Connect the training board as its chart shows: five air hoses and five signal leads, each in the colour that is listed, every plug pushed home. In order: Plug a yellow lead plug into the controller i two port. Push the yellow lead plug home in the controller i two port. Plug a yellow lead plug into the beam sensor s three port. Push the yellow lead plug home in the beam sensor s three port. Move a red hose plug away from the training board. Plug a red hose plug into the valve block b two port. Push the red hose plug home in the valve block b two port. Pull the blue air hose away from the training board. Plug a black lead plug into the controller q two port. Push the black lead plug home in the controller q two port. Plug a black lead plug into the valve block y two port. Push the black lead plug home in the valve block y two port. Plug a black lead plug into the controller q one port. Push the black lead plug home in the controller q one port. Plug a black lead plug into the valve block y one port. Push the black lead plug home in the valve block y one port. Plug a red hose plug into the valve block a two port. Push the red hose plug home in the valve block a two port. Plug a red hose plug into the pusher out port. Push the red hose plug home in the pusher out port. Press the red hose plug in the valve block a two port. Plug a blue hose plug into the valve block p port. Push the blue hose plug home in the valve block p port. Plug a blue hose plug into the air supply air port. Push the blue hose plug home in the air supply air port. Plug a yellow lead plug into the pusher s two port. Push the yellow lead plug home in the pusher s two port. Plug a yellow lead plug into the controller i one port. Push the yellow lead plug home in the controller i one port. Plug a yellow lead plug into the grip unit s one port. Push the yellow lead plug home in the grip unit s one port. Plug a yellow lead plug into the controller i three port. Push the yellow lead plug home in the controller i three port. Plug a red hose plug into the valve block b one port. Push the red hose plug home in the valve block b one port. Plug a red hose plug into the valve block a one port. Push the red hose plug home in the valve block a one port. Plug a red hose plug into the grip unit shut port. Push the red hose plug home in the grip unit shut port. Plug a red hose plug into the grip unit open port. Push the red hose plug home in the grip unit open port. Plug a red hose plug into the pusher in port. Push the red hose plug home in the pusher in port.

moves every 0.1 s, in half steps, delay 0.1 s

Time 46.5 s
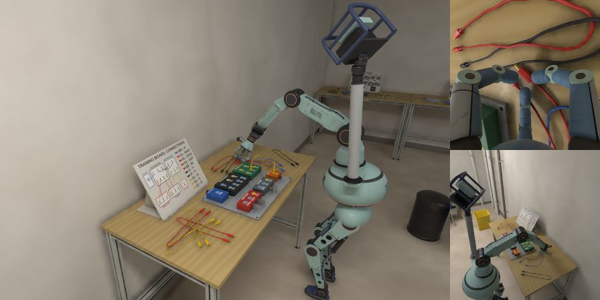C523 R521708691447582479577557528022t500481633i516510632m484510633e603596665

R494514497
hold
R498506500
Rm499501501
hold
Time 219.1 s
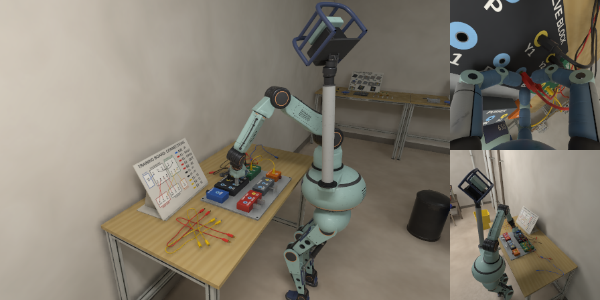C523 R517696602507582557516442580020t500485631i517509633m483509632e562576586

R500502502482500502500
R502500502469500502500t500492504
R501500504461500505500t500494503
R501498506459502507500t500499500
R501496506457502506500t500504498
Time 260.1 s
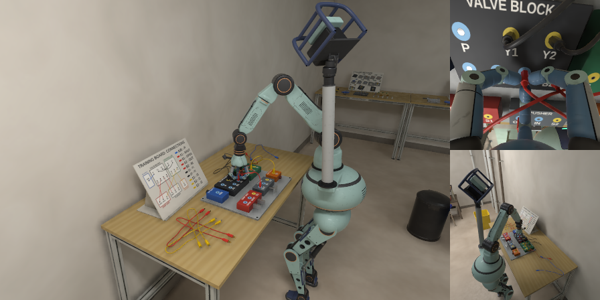C523 R517696603500600500583500555010t500486633i511507633m490506633e571565606

Rt500506494i490494491m509495491
Rt500509492i487492488m512493488
R498500500t500508494i489493490m510494491
R498502500t500507495i489493491m510495493
R498506500
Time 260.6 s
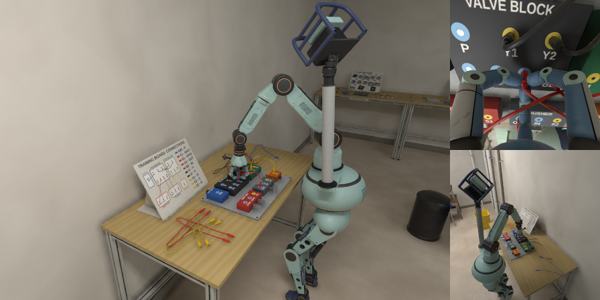C523 R517696603500600500583500555007t500487631i510506632m491505631e571565606

R498510500
R498516500t500508494i486493489m511493491
R498520500t500510494i484492488m512491490
R498520500t500512492i481491485m515489487
Rt500513491i480490483m518488484
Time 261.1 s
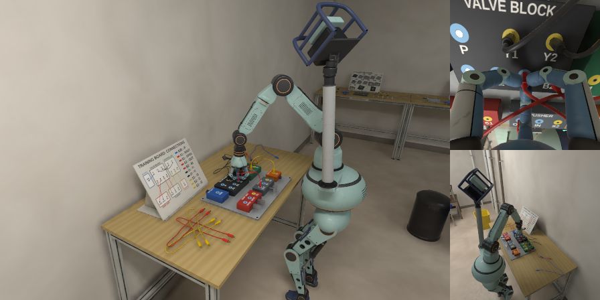C523 R517697603499600500583501555007t500488630i511505630m492506630e570566606

R498514500t500514490i479489482m519488483
R498508500
R498502500
R498498500
R498498500
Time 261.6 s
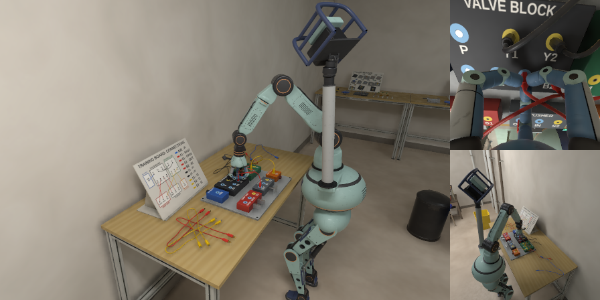C523 R517697603500600500583500555006t500488630i511505631m492506630e570566606

Rt500513490i480490482m518488483
Rt500513491i480490484m517489484
hold
Rt500511492i482491486m515490486
Rt500505496i491495494m508495494
Rt500499500i500499500m500499500
Rt500497500i502501500m498501500
Rt500495500i504502500m496502500
R500502500t500488500i510507500m488506500
Rt500482503i517511501m479511501
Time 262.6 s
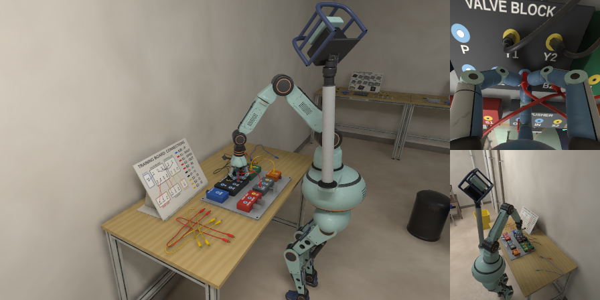C523 R517697603500600500583500555013t500484631i513506631m489508631e570566606

Ri513509502m484508502
hold
Rt500498500m498501501
hold
hold
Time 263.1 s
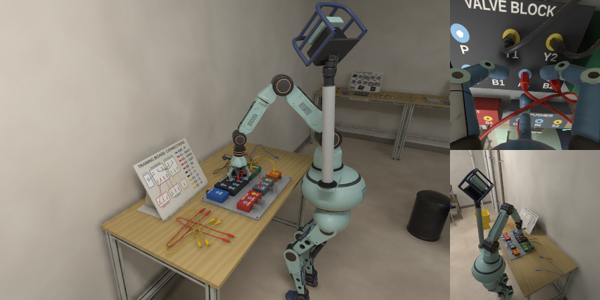C523 R517697603500600500583500555048t500468633i528516633m472516633e570566606

R500498500
R500494500
R500488500
R500484500
R502484498
R502484498
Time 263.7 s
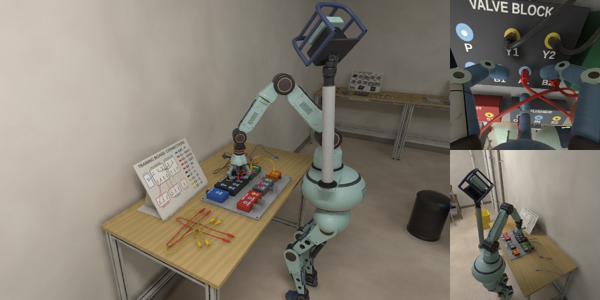C523 R517694602500600500583500555048t500468633i528516633m472516633e572564606

R502484498
R504486499
R504488497
R504488497
R504486499
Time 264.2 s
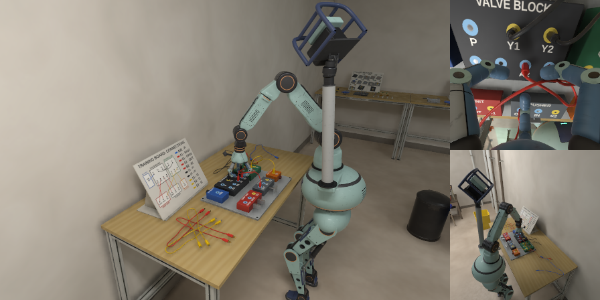C523 R518690602500600500583500555048t500468633i528516633m472516633e575561606

R504480499
R502470498
R502456498
R500442498
R500436500
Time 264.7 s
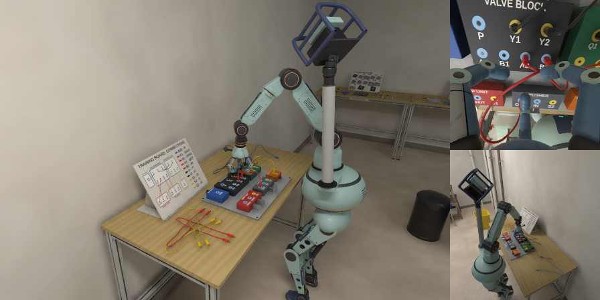C523 R519680601499600500583501555048t500468633i528516633m472516633e581556606

R500440500
R500458500
hold
hold
R498500500
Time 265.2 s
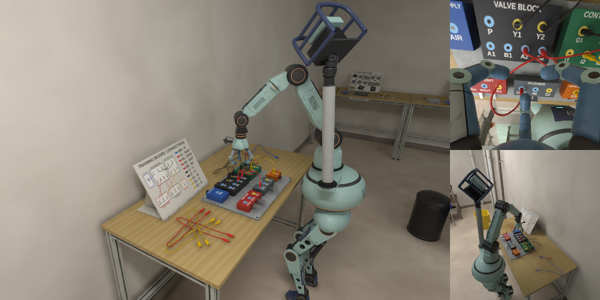C523 R519671601500600500583500555048t500468633i528516633m472516633e586553606

hold
R502500500500496500500t500507499i494497499m506496499
R505500509496486497500t500512499i490494499m510494499
R511500522493476495500i490494500m510494500
R525500542489468494500t500505500i496497500m504498500
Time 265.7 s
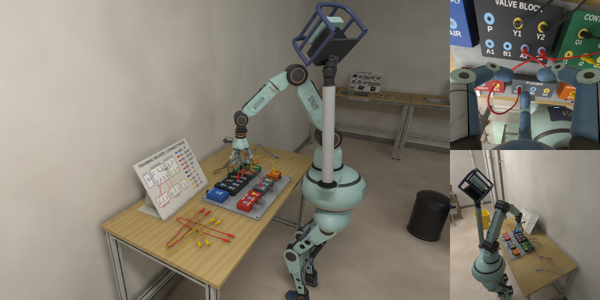C523 R519671603501600498579500561033t500476632i521513633m479512632e586553606

R538500564487462494500t500500501i499499500m501499500
R549500585484460496500t500503498i494497496m506497496
R557500599484460496500t500502500i498499500m502499500
R563500603484462496500t500504498i493496497m507496497
R563500603486466496500t500499501i501500501m499500501
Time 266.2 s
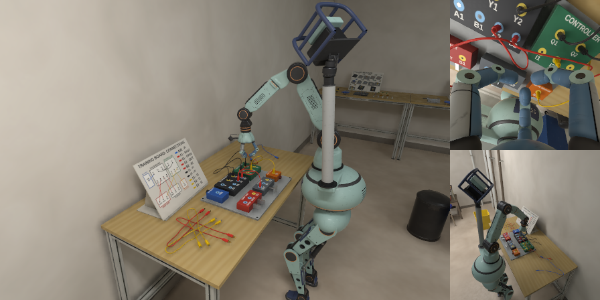C523 R534671626508598485551509586020t500481632i515509631m485509631e591552618

R563500603488468498500t500504498i495497497m505497497
R565500606488470498500t500499501i503502502m497502502
R565500606488472498500
R563502605488472498500
R562502607486472498500
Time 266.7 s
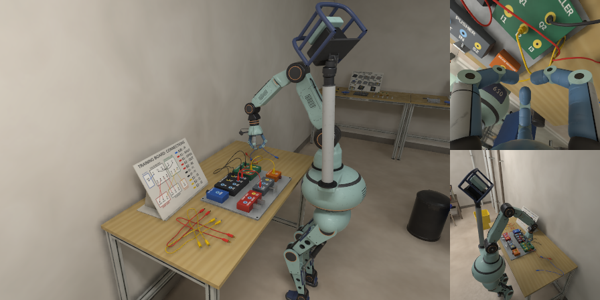C523 R551671654514596475526521594021t500481632i516509632m484509632e595553630

R563504605486472498500
R563508605488472500500
R563514605488472502500
R561520603486472502500
R561528603484470502500
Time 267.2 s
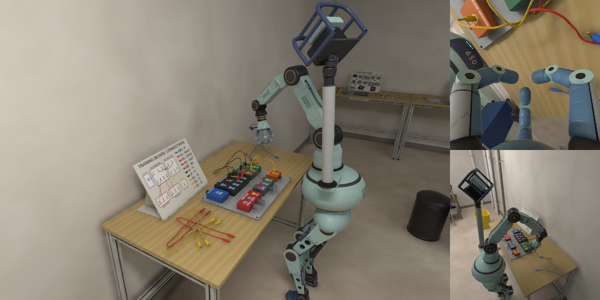C523 R568673682519592466501534594022t500481632i516510633m484510632e596562648

R559536601484468502500
R557546599483468504500
R553560590481468506500
R546568579481468506500
R531560555485474506500
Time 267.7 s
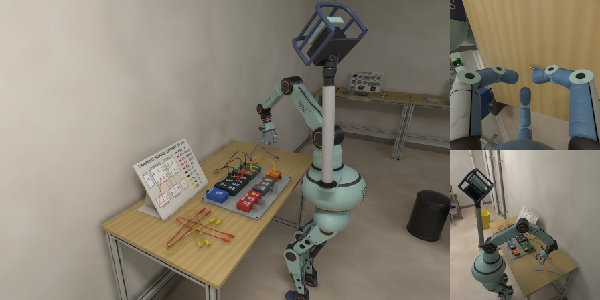C523 R582685705526587457475549584022t500481632i516510633m483510632e597577666

R518554533487478504500
R511566522487478504500
R508576517487480506500
R505552511493488505500
hold
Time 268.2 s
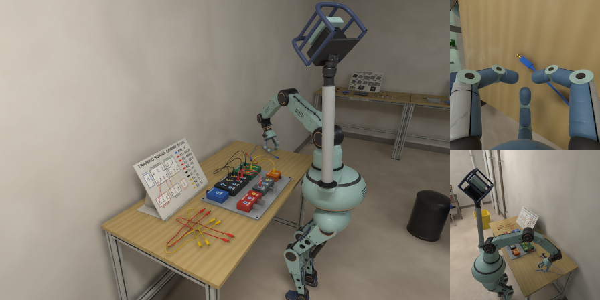C523 R587702713530582451457557570022t500481632i516510633m483510632e596599679

hold
hold
R504508488
R507514475502498500500
R508520471
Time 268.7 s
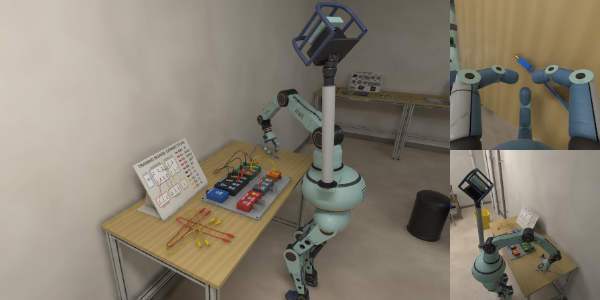C523 R588704710530583452456556570022t500481632i516510633m483510632e595597678

R510524473502498500500
R506522483
R503514490
R503516494
R505518495
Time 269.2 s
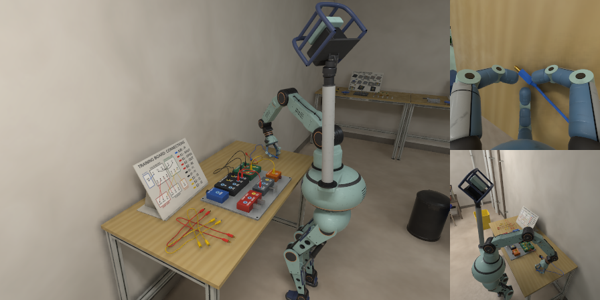C523 R589709706531583453455556570022t500481632i516510633m483510632e595597678

R503512496
hold
hold
R500504500t500505500i496498500m504498500
R500504502
Rt500505500i496498500m504498500
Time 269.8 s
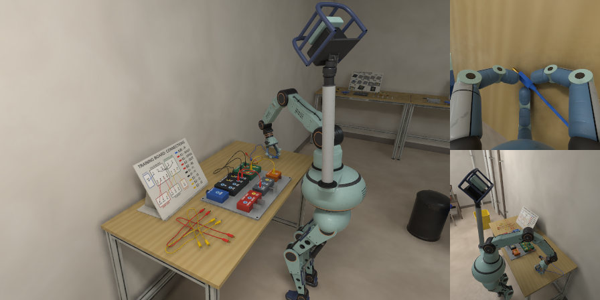C523 R589711706530583454455555570018t500483632i515508632m485508632e595597678

R500504500t500504500i496499500m504498500
R500506500t500500499i498500499m502499499
Rt500502498i495499497m505498497
hold
Ri495499498
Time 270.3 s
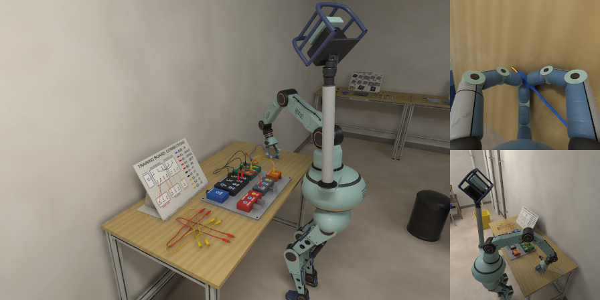C523 R589711706530583454455555570010t500487631i512505631m488505632e595598678

Rt500502499i494499497m505499497
R500502498i494498497m506498497
R500494498t500502499i493498496m507498496
R502484498t500502500
R500468500
R500458500i492498496m508498496
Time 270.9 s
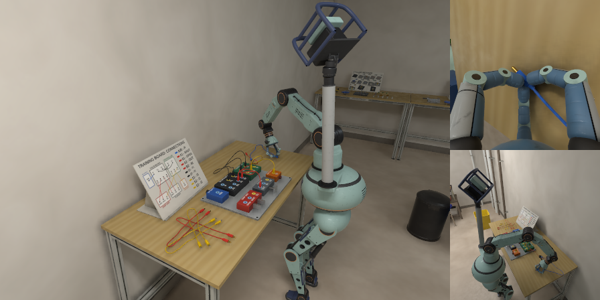C523 R589707706530583454455555570008t500490630i512505632m488505632e595595677

R500450500
R500450500i492498495
R500460500m508498495
R500472500
Ri492499494
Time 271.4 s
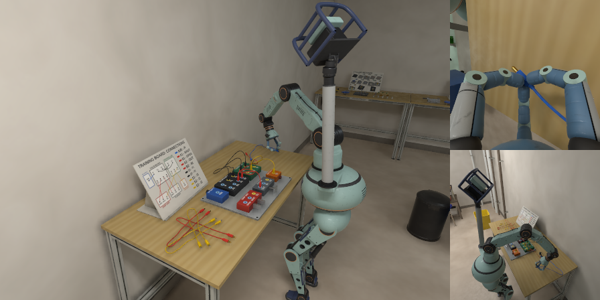C523 R589696706530583454455555570008t500490630i512505632m488505632e597588674

R500496500
R500500500m508499494
Rt500500501
R500496500i491499494m509499494
R496470499504502499500t500501500i490498493m510498493
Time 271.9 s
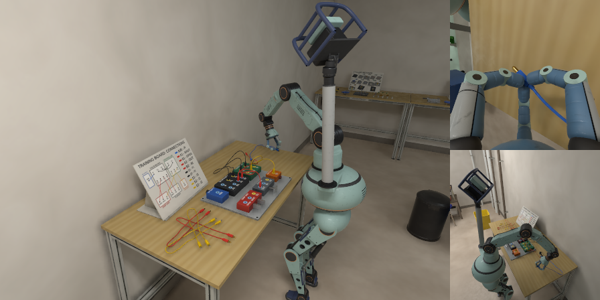C523 R589695706531583453455556570008t500490630i512505632m488505632e597588674

R491442495510504499500i489498493
R472422486519506496500
R447414477525508495500
R422422465529510496500
R405432455531510496500
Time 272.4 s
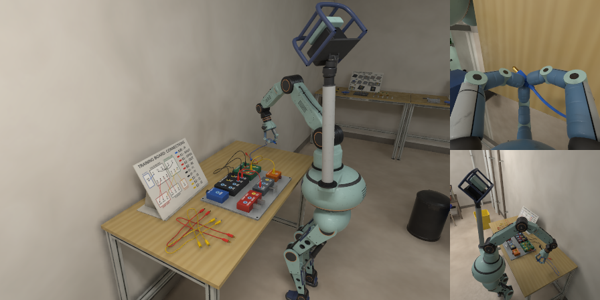C523 R581678703531589466460545580008t500490630i512505632m488505632e596575664

R396448448531508498500
R395462443528508500500
R391470437528508502500t500500501
R392480433528508502500
R395488427528508504500
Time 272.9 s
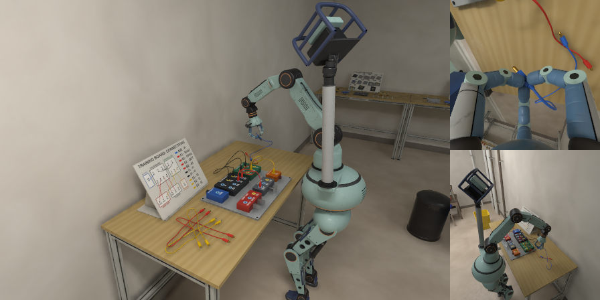C523 R553667688530595489468520592008t500490630i512505632m488505632e589564644

R397494424528506504500i489499493m510499494
R402496418530506504500
R407500413529506506500
R412500407529506508500t500499501
R416500404527506508500i490499493
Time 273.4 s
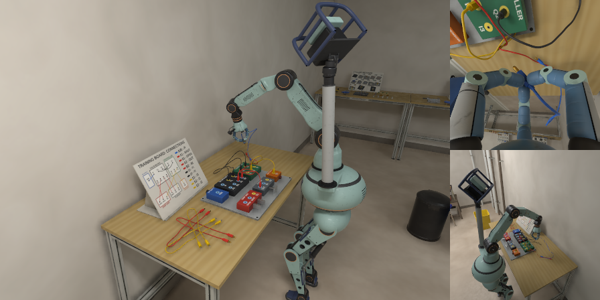C523 R523665664526595517474490596008t500490631i512505632m488505632e578563626

R423502399529506508500
R428502391531506508500
R435502386531506508500i489499493
R443502387529508510500m511499493
R451502382531508512500
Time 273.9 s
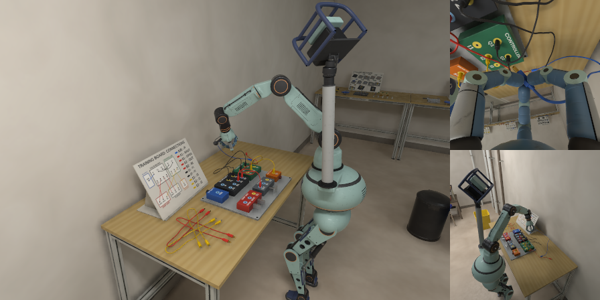C523 R504665635521588541482462591008t500489631i512505632m488506632e567569608

R458504379531506512500
R466514376531506512500
R474528379532506514500
R481548384534508519500
R489562400532508518500
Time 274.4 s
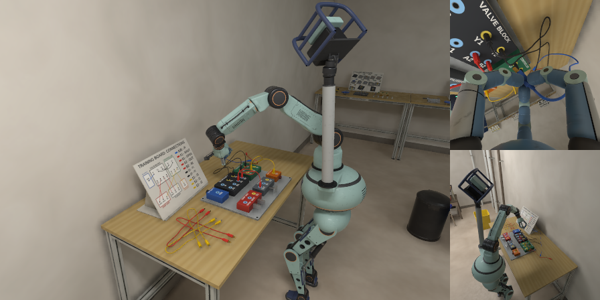C523 R496671603514574565494435576008t500489631i512505632m488506632e558581586

R495556433524504515500
R497548463515502510500
R500560482511504510500
R500574486511504510500t500499501
R499554490507502505500
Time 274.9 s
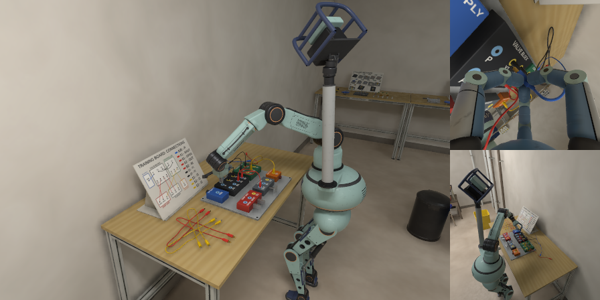C523 R495688592510564576505423564009t500489631i512505632m488506632e553597574

R501518496504500503500
hold
Ri488499492
hold
hold
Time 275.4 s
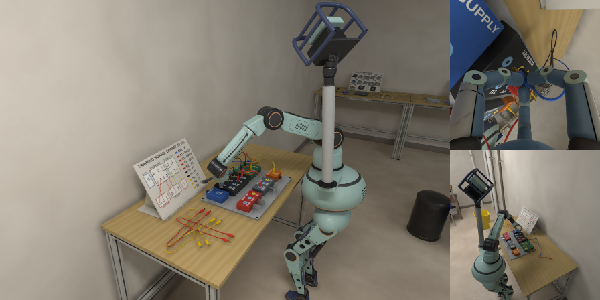C523 R495690592509563577506422562009t500489632i512505632m488506632e552599573

R498504498498500502500
R498508498496500503500
R500510500496500503500
R500510500496500503500
R500508500
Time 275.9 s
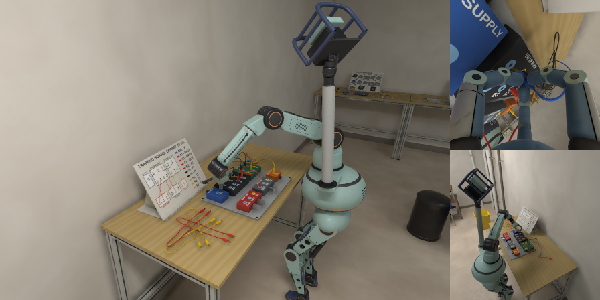C523 R494692591508565575508424565009t500489632i512505632m488506632e552598574

R500508500
R500508500
R500506500
R500504500
hold
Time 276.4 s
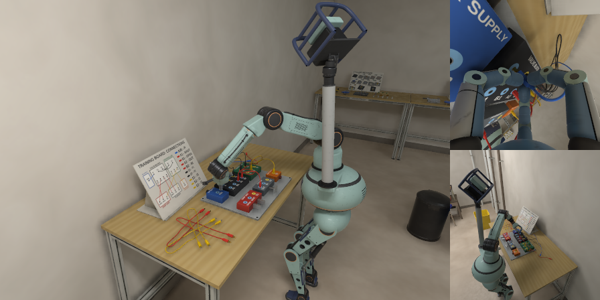C523 R494694592507566575508425565009t500489632i512506632m488506632e552599574

hold
R500502500498500502500t500501500
R500500498488500502500t500506497i482496487m517495487
R500500498475500503500t500514489i480489482m521489482
R500500500469500502500i479489481m521488481
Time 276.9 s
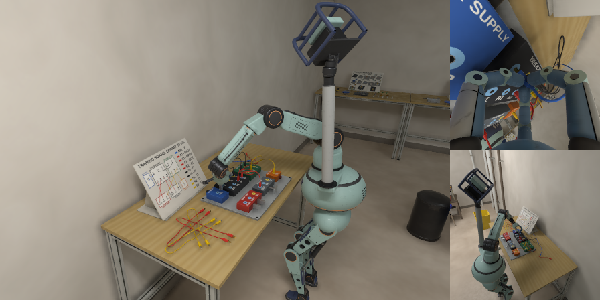C523 R494694591507570571509429570007t500491630i512506632m488506632e552597575

R500500500471500502500t500508493i478488480m522488480
R500506498482500502500t500503500i477489479m522488479
R501512496t500502501i479491481m521490481
R499514496t500502501
R498510498i478490480
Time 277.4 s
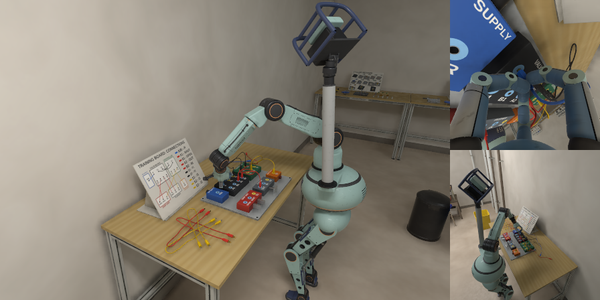C523 R494695591505581558510441580001t500499623i512504632m488504632e554590580

R500510498
hold
hold
R500508498t500501500i488494491m512495491
R500506498t500500499i499500500m501500500
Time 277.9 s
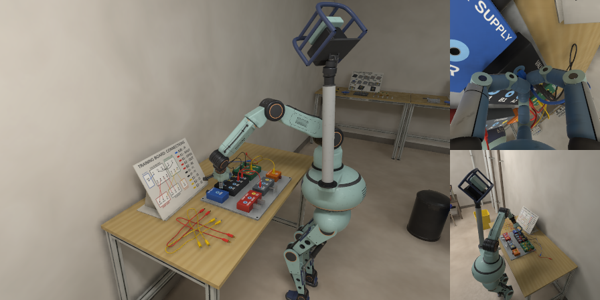C523 R495695591505581558510441580002t500499623i512504632m488504632e554590580

R500504500494500499500t500498500i502501500m498501500
R500502500488500500500t500495501i504502500m496502500
R499498504475500503500t500490504i505504500m494504500
R501496506463500503500t500488506m496504500
R501496506457500504500t500489506i502503500m498503500
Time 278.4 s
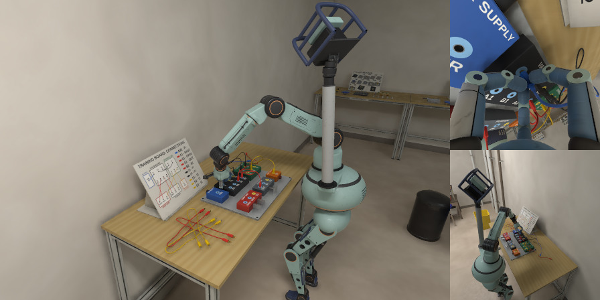C523 R495695591504590544510456589015t500490627i517508633m483508632e556585585

R501498506455500504500t500493505i500502500
R501500506455500504500t500496503
R501500506457500504500t500497502
R501498506463500503500
R499498504471502502500t500499501
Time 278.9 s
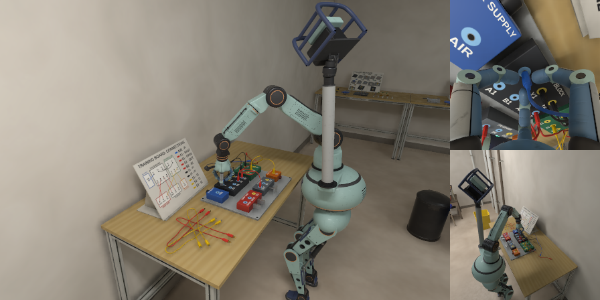C523 R495695591500600507511493599022t500481632i517510632m483509632e560577598

R500500502484502500500
hold
hold
hold
Rt500505500i496498500m504498500
hold
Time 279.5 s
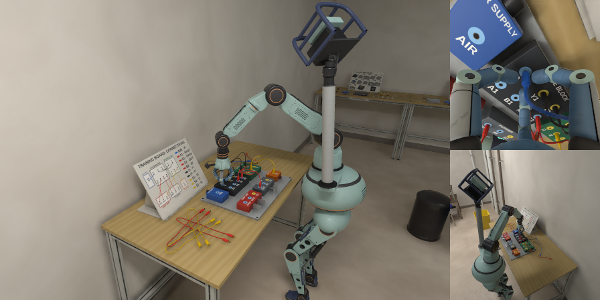C523 R495695591501600500512500599022t500481633i517510632m483509632e560576600

Rt500505500i496497500
Rt500504500i496497500m504498500
Rt500504500i496497500m504498500
Ri496498500m504498500
Rt500502498i496498497m503499498
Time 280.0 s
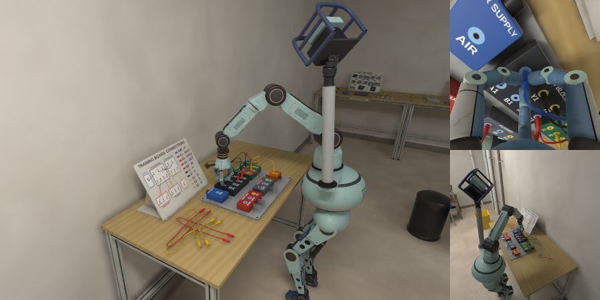C523 R495695591501600500512500599009t500488633i511506633m489506632e560576600

Rt500505495i491495492m508496493
Rt500508494i488493490m511494491
Rt500507495i490494492m509495493
R500500500t500506496m508495494
R500504500
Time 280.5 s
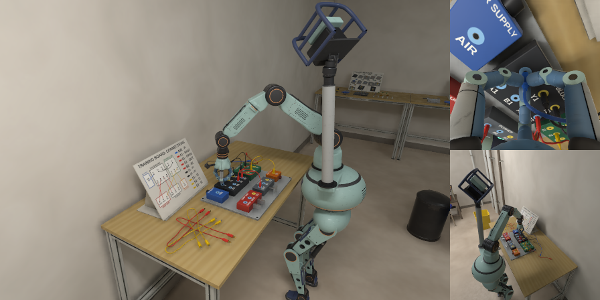C523 R495695591501600500512500599006t500489631i510506632m490506631e560576600

R500508500i491494493
R500514500i490494493
R500520498t500508495i488493491m510494492
R502524498t500510494i486492489m513493491
R502526500t500511493i484491487m515492489
Rt500512492i483490486m516491488
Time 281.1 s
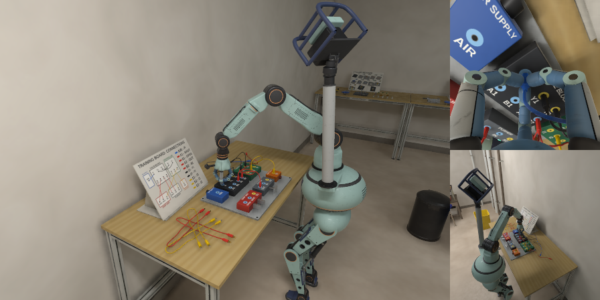C523 R495697591500600500512500599006t500489631i510506631m490506630e559578600

R502512500
R502504500i482490486m517491487
R502500500
R502496500
R502496500
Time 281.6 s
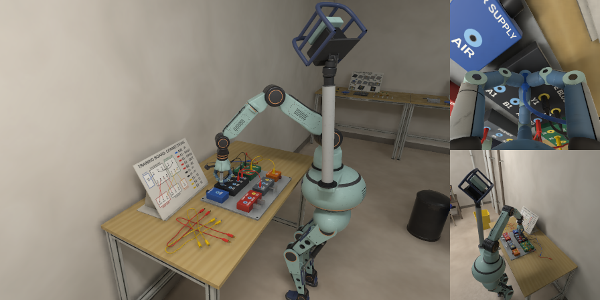C523 R495697591500600500512500599006t500490631i510506631m490506631e559578600

Rt500510493i485492488m513493489
Ri485492487m513492489
Rt500509493i486492488m513493490
Rm512493490
Rt500505497i493496495m506496496
R500500500t500501500i499500500m501500500
Rt500498500i502501500m498501500
R500500500t500496500i504502500m496502500
R500494500t500493500i506503500m494503500
R500484500t500493500i505503500
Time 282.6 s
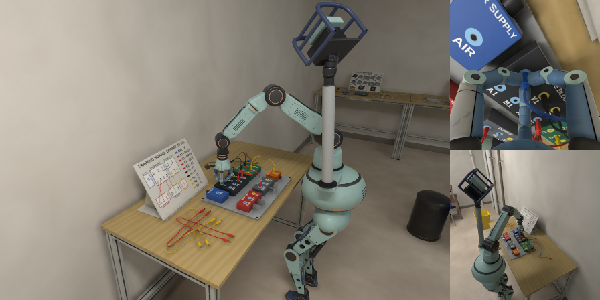C523 R495697591501600500512500599012t500486632i513507632m488507631e560577600

R500466502500494500500t500496501m497502501
R497446506501484496500
R494438527499468490500
R490440561500448484500
R487458593499440480500
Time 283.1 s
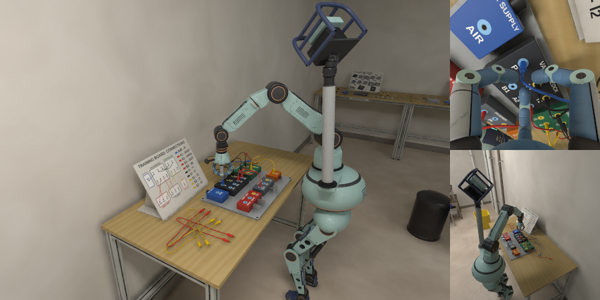C523 R494684596505600500494500600022t500481633i517509632m484509632e562574603

R491480612497442479500
R496494623494446481500
R504500622494452481500
R514502621494454483500
R522502620494456485500
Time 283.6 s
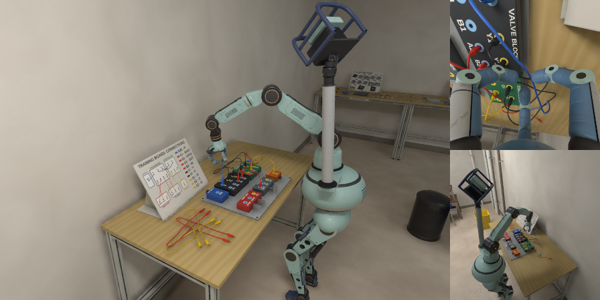C523 R494680627522597503447510584022t500481633i517509632m484509632e558582617

R531500617494458485500
R539500614492458483500
R547504613490458483500
R554508608490460483500
R561514601488460482500
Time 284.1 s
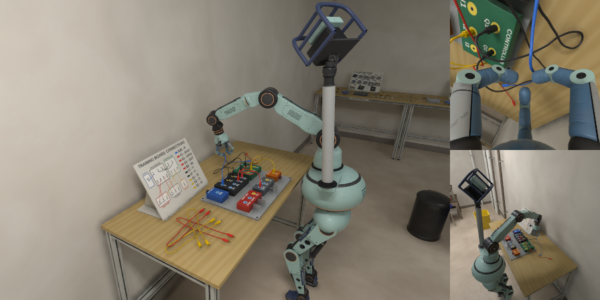C523 R505681658535594505421526556022t500481633i517509632m484509632e559587631

R568520598486458482500
R570530592484456482500
R571542584483454479500
R564546567483458479500
R544542544486468484500
